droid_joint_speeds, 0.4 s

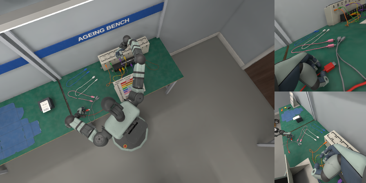R joints 141 48 -15 63 -42 -80 12, 445 -430 1154, -53 60 -60, 82 18 -54, 10, tips 14 23 91, 14 56 91, 5 37 62, -8 34 55. L joints 87 8 -14 77 -55 8 -25, 473 141 806, -25 -39 -89, -85 52 1, 7, tips 14 -25 90, 15 -54 91, 6 -37 62, -9 -33 56. Torso joints 827. Base. Camera -127 74 2523, 17 -25 -95, -79 -62 2

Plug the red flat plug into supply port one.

[-0.01, 0.00, 0.01, -0.01, 0.00, 0.00, 0.00, 0.87, 0.000, 0.000, 0.000, 0.000, 0.000, 0.000, 0.000, 0.000, 0.000, 0.000, 0.000, 0.000, -0.08, 0.01, 0.03, -0.09, 0.02, 0.00, 0.02, 0.90, 0.000, -0.002, 0.002, 0.000, 0.003, 0.002, 0.000, 0.000, 0.003, 0.000, 0.000, 0.000, 0.000, 0.000, 0.000, 0.000]
